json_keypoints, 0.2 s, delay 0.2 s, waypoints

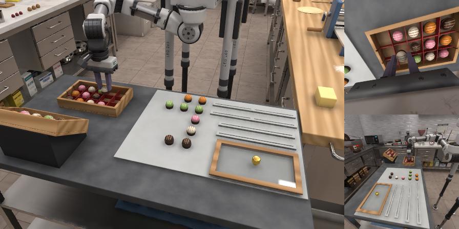R 662 -201 80, -1 -1 -100, 10 -100 0, 28. Base. Camera 1403 371 603, -75 -30 -59, -37 93 0
{"arm": {"points": [662.5, -200.6, 200.1, 659.3, -177.3, 80.0, 663.9, -225.1, 80.2]}, "base": [0.0, 0.0, 0.000]}

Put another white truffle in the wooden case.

{"arm": {"points": [662.6, -201.0, 190.1, 659.5, -179.4, 70.0, 663.8, -223.8, 70.2]}, "base": [-0.2, -0.2, 0.000]}
